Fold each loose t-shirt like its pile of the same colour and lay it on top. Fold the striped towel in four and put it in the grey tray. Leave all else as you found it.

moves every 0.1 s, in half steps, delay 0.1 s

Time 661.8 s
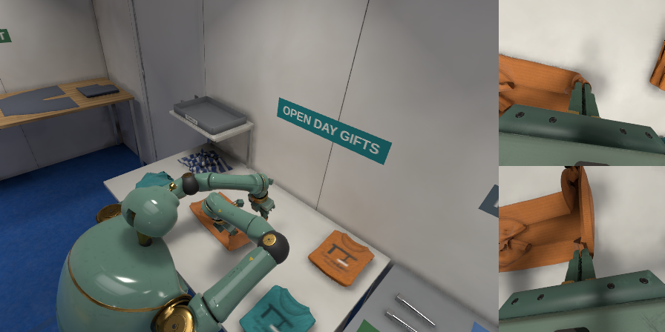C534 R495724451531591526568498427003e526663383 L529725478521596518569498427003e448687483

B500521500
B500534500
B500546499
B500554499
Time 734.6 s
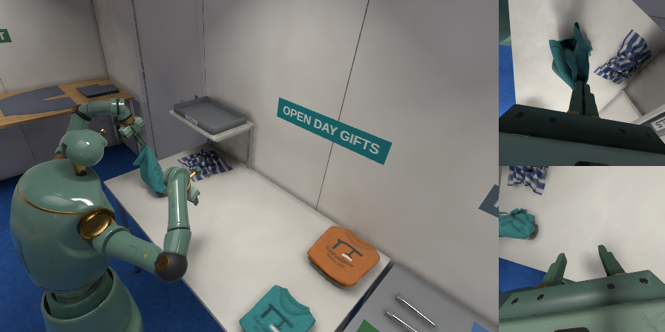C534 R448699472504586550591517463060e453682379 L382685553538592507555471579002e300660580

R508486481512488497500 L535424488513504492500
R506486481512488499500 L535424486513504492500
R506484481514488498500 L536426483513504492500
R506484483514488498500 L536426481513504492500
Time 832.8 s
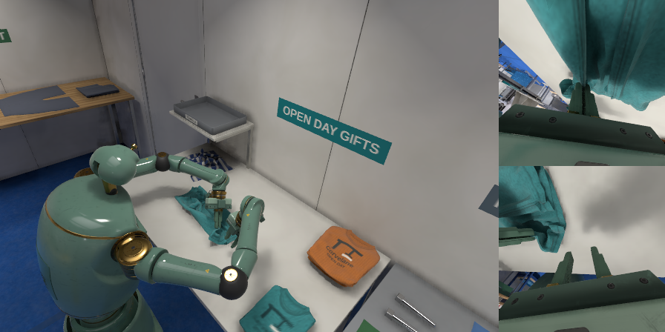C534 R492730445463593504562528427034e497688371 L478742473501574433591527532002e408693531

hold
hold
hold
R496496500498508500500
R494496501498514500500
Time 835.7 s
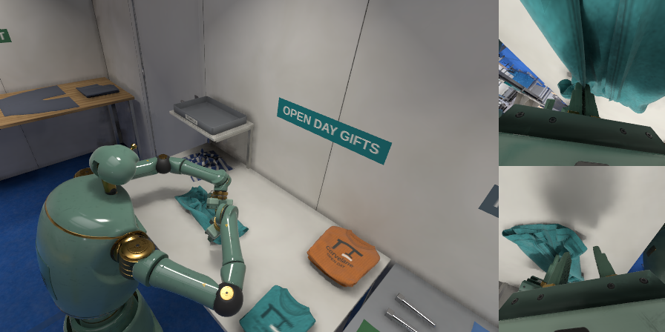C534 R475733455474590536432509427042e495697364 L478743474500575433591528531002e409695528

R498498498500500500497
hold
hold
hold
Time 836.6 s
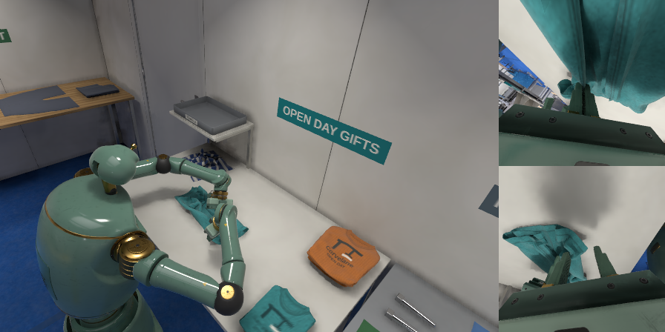C534 R474733455475590535429507430044e495697365 L478743474500575433591528531002e409695528

R493504507490524503500 L500498500
R493508507488526503500
R491512507488526503500
R491512509488526501497
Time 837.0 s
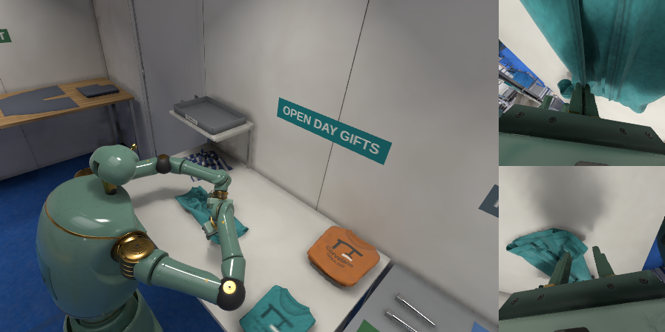C534 R473734457478592532418500443040e496696368 L478743474499575434591528531002e409695528

R491516507488524501500
R493518507488524501500
R493528509490522501500
R493534509492520501500
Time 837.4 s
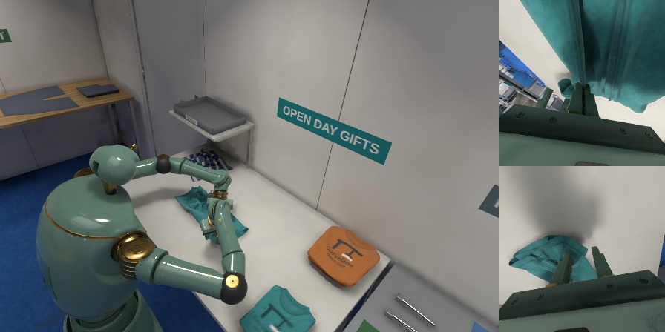C534 R472738458482595527409495459037e498697373 L478743474500575434591528531002e409695528

R495532509492516501500
R495526505494510501503
R496514502498506498503
R498504500500502498496
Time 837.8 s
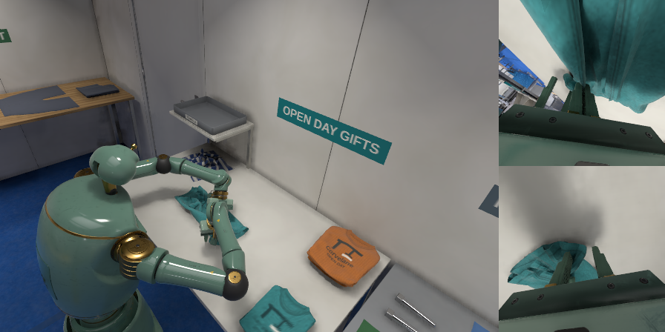C534 R471745460484596523405492471040e499700378 L479743474500575434591528531002e409695528

hold
hold
hold
hold
R498498500500500500464
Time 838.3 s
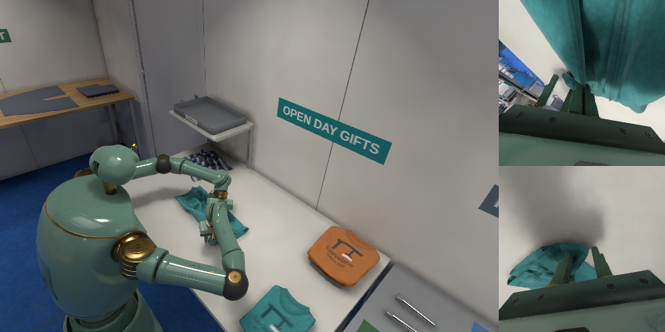C534 R471745460485596523404492472036e499700378 L478743474500575433591528531002e409695528

hold
hold
R500500498
hold
hold
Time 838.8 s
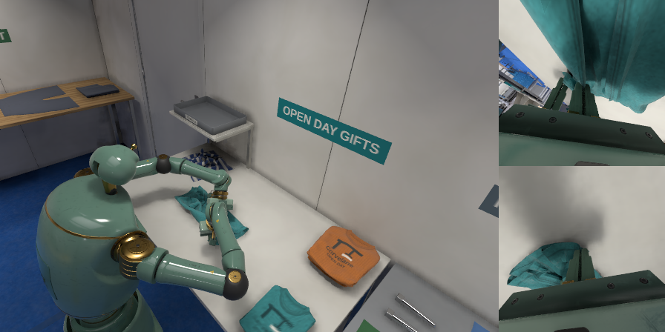C534 R471745460485596523404492472002e499700378 L478743474499575433591528531002e409695528

hold
R500494496502494500500
R501488492502488500500
R503484488504482500500
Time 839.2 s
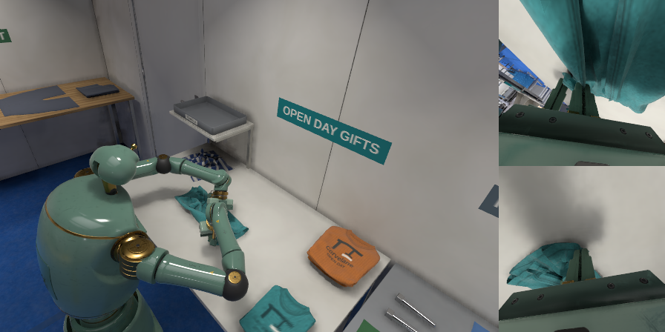C534 R471745460485596524405493469002e498700377 L478743474499575433591528531002e409695528

R502482486504476500500
R504480485504472498500
R506480485504472498500
R506484485506470499500
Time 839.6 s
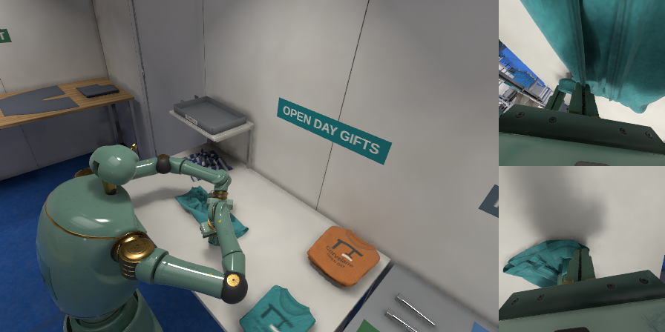C534 R472741457482595524412495452002e498698374 L478743474499575433591528531002e409695528

R506486487504470501500
R509486489502470504500
R509488491501470506500
R511488493501470506500
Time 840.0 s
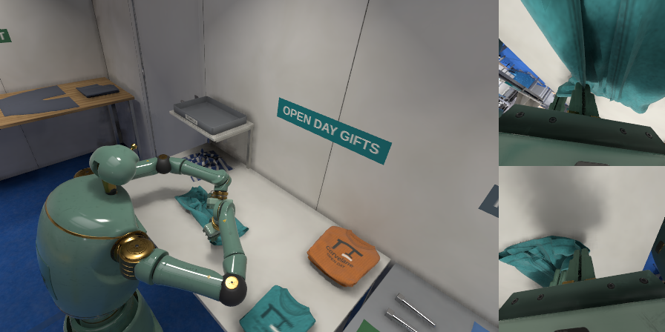C534 R474738455476594522425496434002e497697371 L478743473499574433591528530002e409695528

R511490495501470506500
R512492499501468508500
R512494501499468508500
R513496504497472512500
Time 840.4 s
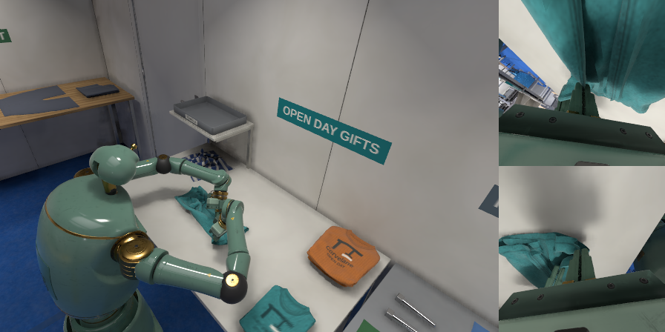C534 R477737455467593517442494419002e498696373 L478743473499574433591528530002e409695528

R511500507494476515500
R513508510490476517500
R518514514490476517500
R520518516492480517500
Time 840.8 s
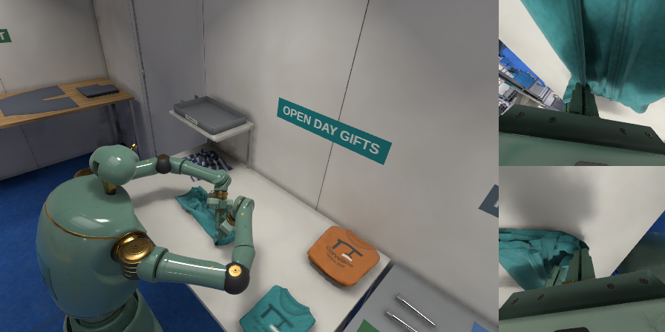C534 R480738457454589505459484410002e499695380 L478743473499575433591528531002e409695528

R518518514492482515500
R516516512494484513500
R511512511495488509500
R507508505
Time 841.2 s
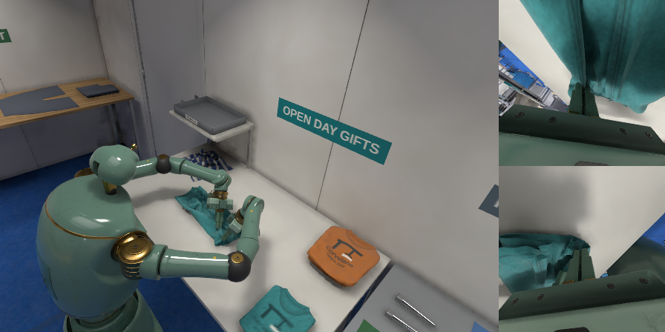C534 R484741460445583494473475407002e500696390 L479743474500575434591528531002e409695528

hold
hold
hold
R502502502499502504500 L498502498
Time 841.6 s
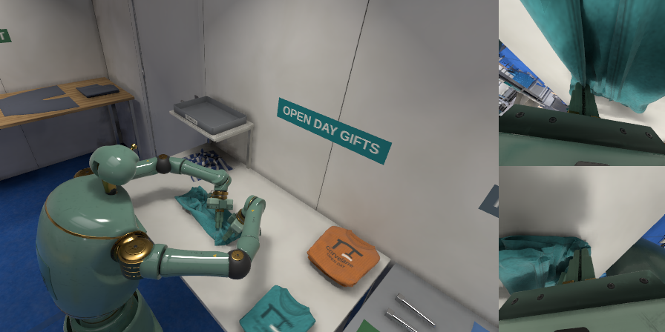C534 R485742460445583493474475407002e500696393 L478743474500575433591528531002e409695528

R507506505497504506500 L498506498
R509508507495504507500 L498510498500502500500e500520498
R509506507497504506500 L498510498e500524498
R509506507497504508500 L498508498e498518500
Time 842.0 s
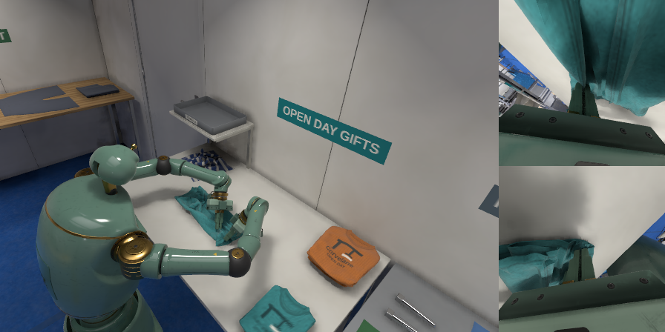C534 R487744461441580492473471408002e500696395 L478744473499575433591528530002e409697528

R507506505497504506500 L496506499e498514500
R502504504499502504500
hold
hold
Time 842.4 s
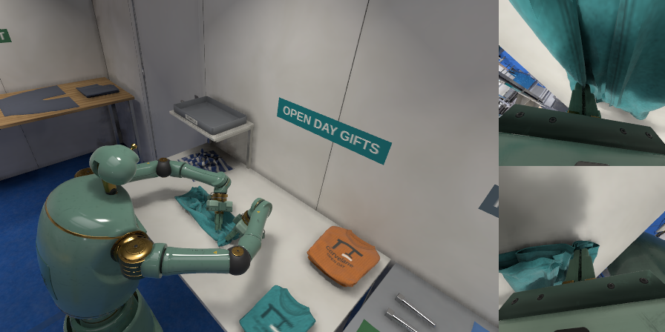C534 R488745462437577492473469409002e500697397 L478746473499575433591528530002e409700528

hold
R502498502500500500514 L502498502500500500514
R504498501498500500510 L502498502500500500509
R504498503 L504498501e501512496
R502498504500500498500 L504498503500500500505e501516494
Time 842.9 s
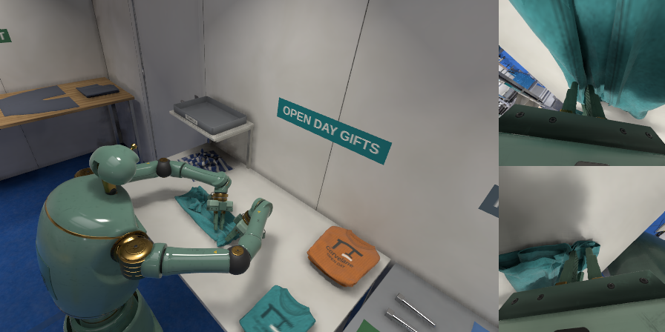C534 R489745463437577492473468409016e500697398 L478746474499575433591528530013e409700528

R504498503500500498506 L504498503e501512494
L502498502e501508496
L500498502
R500498500 L500498502
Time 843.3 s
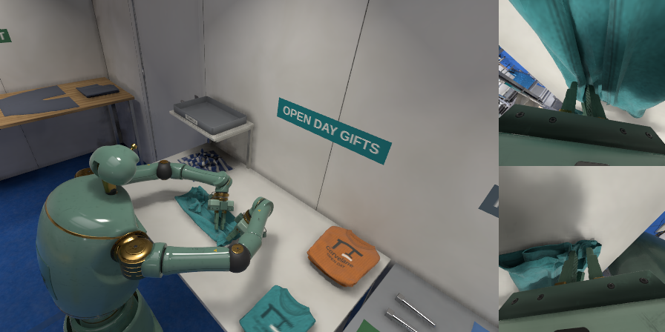C534 R490745463438578491472468409018e500697399 L479746474499575433591528530018e409703527

L500498500500500498500
hold
hold
hold
